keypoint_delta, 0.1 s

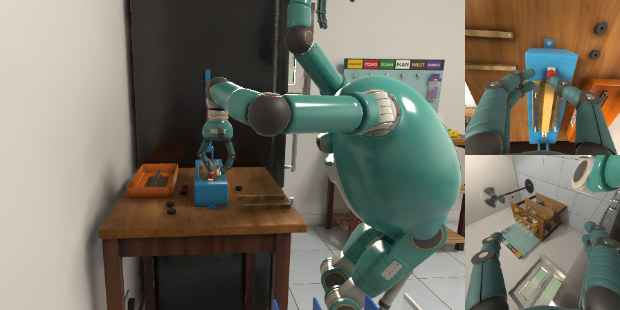R 391 -243 1413, 55 71 43, -73 66 -16, 126, tips 0 -75 146, 12 74 147, -12 74 147. L -46 270 1042, -3 100 0, -100 -3 -9, 21, tips 0 19 144, 12 -19 147, -12 -19 147. Base. Camera 381, 0 21 98, 100 -1 0

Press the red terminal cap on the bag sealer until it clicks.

R499500500t500500500 L499514500504501500513498500t500503503i500500500m500499500
